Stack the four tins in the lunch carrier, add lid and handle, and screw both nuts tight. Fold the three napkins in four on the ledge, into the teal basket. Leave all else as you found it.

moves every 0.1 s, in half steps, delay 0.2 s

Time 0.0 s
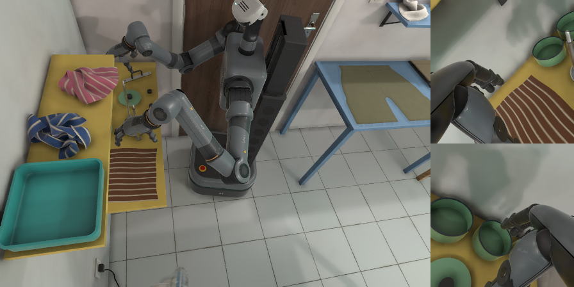C555 R416713493501600500400501504096t517487622i529606624m506607625r482607621e490726533 L455696389500600500600500497096t517513622i529394623m506393625r482393621e545706366

hold
L507490489498494504500
L515476469497482512500
L520468458494476516500
L522466456494476518500
L522466456494474516500
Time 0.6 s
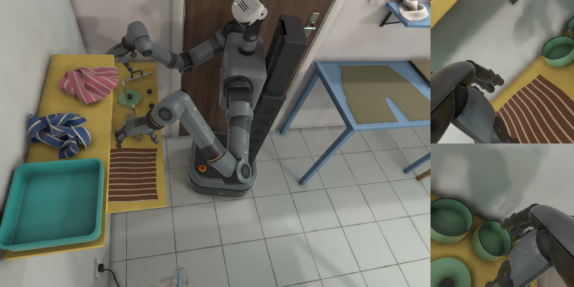C555 R416713493501600500400501504096t517487622i529606624m506607625r482607621e490726533 L458692383493600497599507507096t517513622i529394623m506393625r482393621e547708367

L522466456492474515500
L520466458492474515500
L520466456494474518500
L520466456494474518500
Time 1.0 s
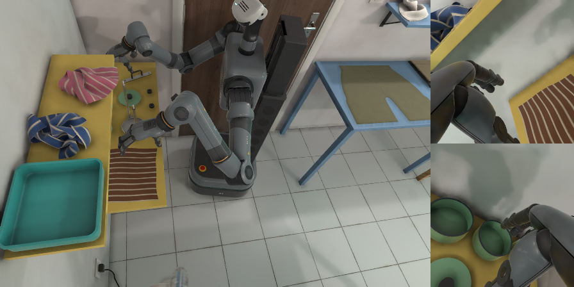C555 R416713493501600500400501504096t517487622i529606624m506607625r482607621e490726533 L462685374482598490595520525096t517513622i529394623m506393625r482393621e550711368

L520468456492476515500
L520466458492476515500
L522466458494474518500
L522466456494474518500
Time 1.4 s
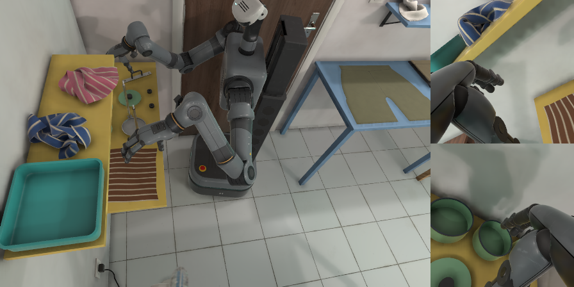C555 R416713493501600500400501504096t517487622i529606624m506607625r482607621e490726533 L466677364473594481585533541096t517513622i529394623m506393625r482393621e552712368

L520466456492474517500
L518468458492474515500
L520468458494474516500
L515476467495482512500
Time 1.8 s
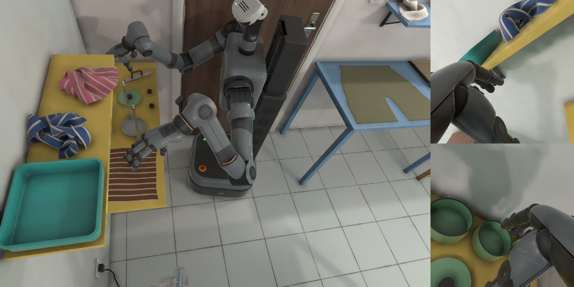C555 R416713493501600500400501504096t517487622i529606624m506607625r482607621e490726533 L470670354466589471571545554096t517513622i529394623m506393625r482393621e554713369

L508490485497492506500
hold
hold
R498502502
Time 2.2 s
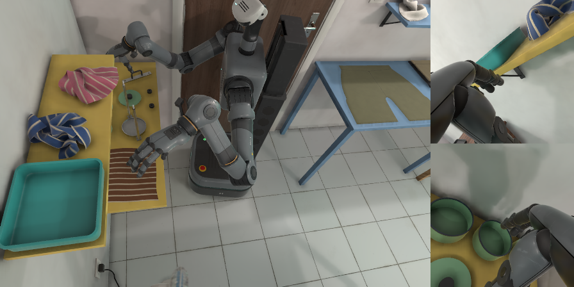C555 R416713493501600500400501504096t517487622i529606624m506607625r482607621e490726533 L473667350463587466563550559096t517513622i529394623m506393625r482393621e554713369

R488518501500498500500t500506502i499494501m500494500r501494500e498502518
R476534502500496500500t500511502i499489501m500488500r501488500e497502534
R470544503500494500500t500512501i499489501m500488500r501488500e496502540
R469544505500492500500t500512500i499488500m500488500r501489500e496500538
R470544503500494500500t500510500i499488500m500488500r501488500e496498538
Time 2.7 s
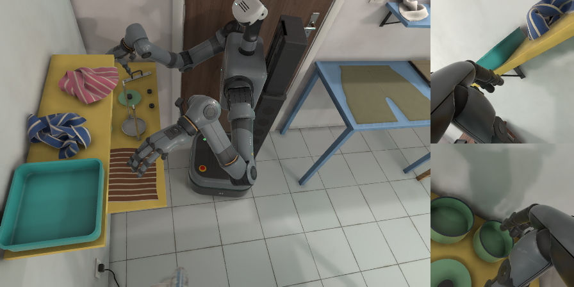C555 R413716493501600500400501502091t517493624i528599625m506601625r483600621e489726537 L473667350463587466564550559096t517513622i529394623m506393625r482393621e554713369

R470544503500494502500t500511500i499490500m500489500r501489500e494496538
R470544503500494502500t500509500i500497500m500497500r501494500e494494536
R472540503498494502500t500501500i500499500m500499500r500499500e495492530
R484522502t500500499i500499500m500499500r500499500e496494518
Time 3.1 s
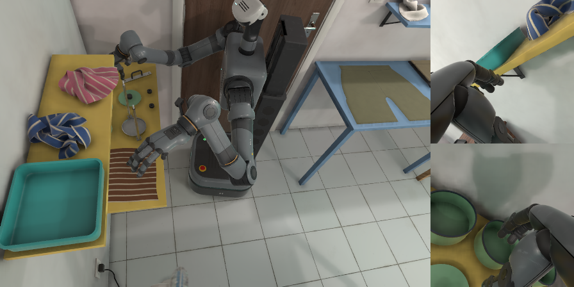C555 R406727493500600501400500497059t517509624i527584625m506584625r484584621e487725547 L473667350463587466564550559096t517513622i529394623m506393625r482393621e554713369

R494508501t500510499i499493499m500495499
R500500500500500500500t500501500i500498500m500498500
Rt500507500i500496500m500497500
Rt500496500i500502500m500501500
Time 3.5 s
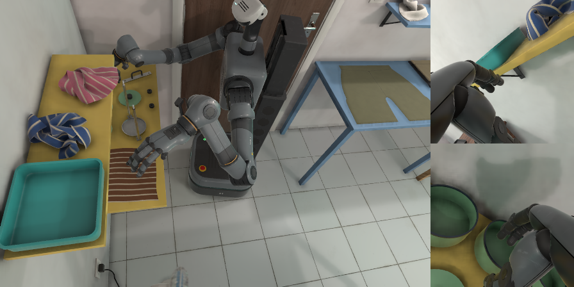C555 R403732494500600500400500495050t517515623i527580624m506582624r484583621e487724549 L472667350463587466564550559096t517513622i529394623m506393625r482393621e554713369

R500498498t500497500i500502500e508512479
Rm500501500e514522457
Re519524448 Le506494499
Re519520446
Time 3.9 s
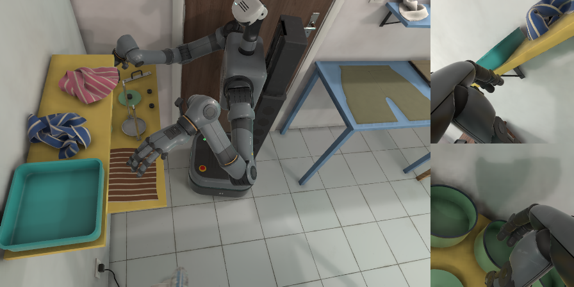C555 R403731493500600500400500495053t517513623i527581625m506582624r484583621e488726545 L472667350463587466564550559096t517513622i529394623m506393625r482393621e554713369

Re519514454
hold
hold
hold
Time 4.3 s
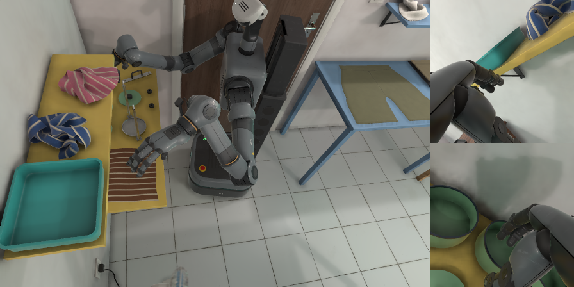C555 R403731493500600500400500495054t517512623i527582625m506582624r484583621e492729536 L473667350463587466564550559096t517513622i529394623m506393625r482393621e555712369

hold
hold
R499512506t500505500i500496500m500496500r500496500e501506514
R499524512i500495500m500495500r500495500e501508530
R498530518t500505500i500495500m500495500r500495500e502508538 L500498502
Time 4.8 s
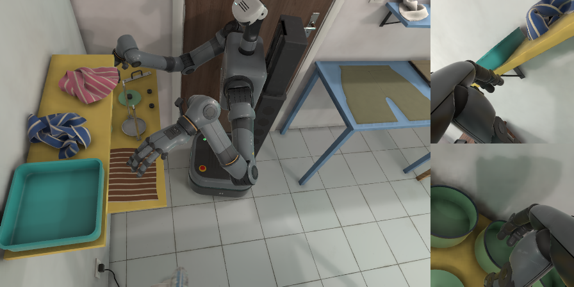C555 R403732493500600500400500495054t517512623i527582625m506582624r484582621e492730537 L472667350463587466564550559096t517513622i529394623m506393625r482393621e555712369

R498528516t500503500i500498500m500499500r500497500e502506540
R499530508t501511498i500494499m500497499r500498500e500504536
R500532502t500501500i500498500m500499500e501502534
R500532500t500508499i500494500m500496500e501500532
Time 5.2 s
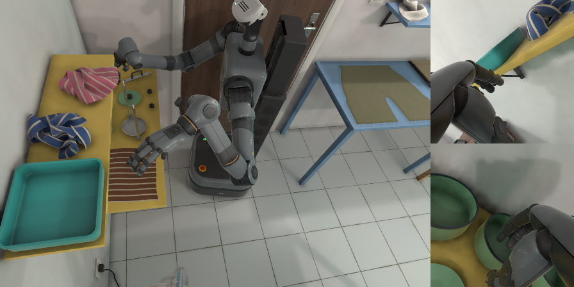C555 R402738497500600500400500495043t517518623i526577625m506577624r485577621e492731545 L472667350463587466564550559096t517513622i529394623m506393625r482393621e555712369

R500530502t499495501i500502501m500500501e501498528
R500518502e500498518
hold
R502500498
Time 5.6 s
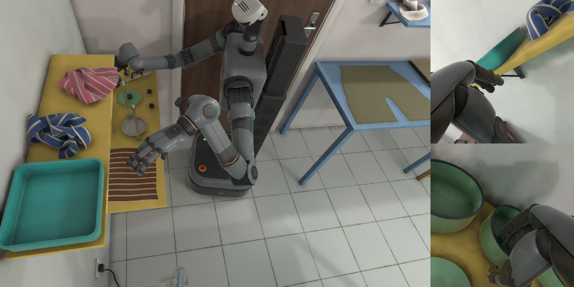C555 R402745497500600501400500495036t517521623i526573625m506575625r485576621e492730550 L472667350463587466564550559096t517513622i529394623m506393625r482393621e555712369

hold
R500500500t500503500i500496500m500497500r500497500
Rt500506500i499493500m500495500r500495500
Rm500495500r500495500
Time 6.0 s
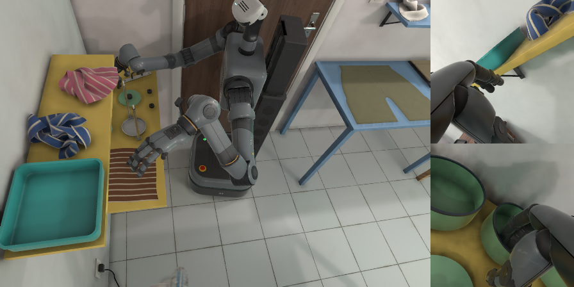C555 R402745497500600500400500495041t516518624i526575625m506576625r485576621e492731551 L472667350463587466564550559096t517513622i529394623m506393625r482393621e555712369

Rt500505500i499493500m500495500r500494500
Rt500504500i499493500m500495500r500495500
Rt500504500i499493500m500495500r500494500
Rt500504500i499493499m500494500r500494500
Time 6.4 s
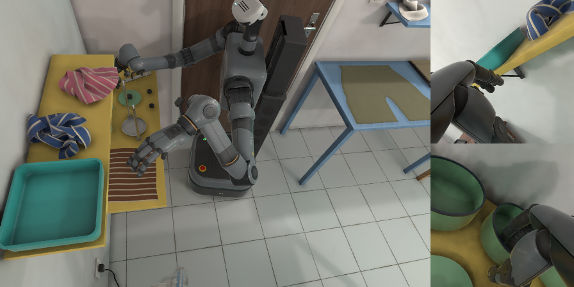C555 R402745497500600500400500495027t517524624i525567625m506569625r485569621e492731551 L472667350463587466564550559096t517513622i529394623m506393625r482393621e555712369

Rt500504500i499493499m500494500r501494500
Rt500505500i499493500m500494500r501494500
Rt500505500i500499500m500494500r501494500
Rt500505500i500502500m500494500r501494500
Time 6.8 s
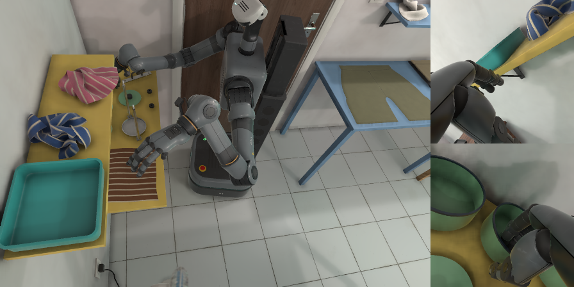C555 R402745497500600500400500495015t517529624i525558625m506562625r486562621e492731551 L472667350463587466564550559096t517513622i529394623m506393625r482393621e555712369

Rt500505500m500494500r501494500
Rt500505500m500494500r500499499
hold
Rt501508497i500494498m500498498r500497499
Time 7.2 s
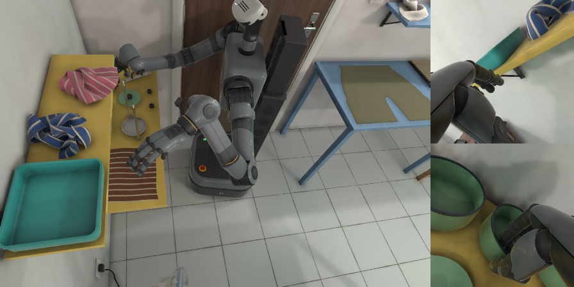C555 R402745497500600500400500495006t517534624i525559625m506555625r487556622e492731551 L472667350463587466564550559096t517513622i529394623m506393625r482393621e555712369

Rt502513495i499491497m500498498r500498499
Rt502513495i499491497m500497498
Rt502515494i499491497m500496498r500498499
Rt502517493i499490496m500496497
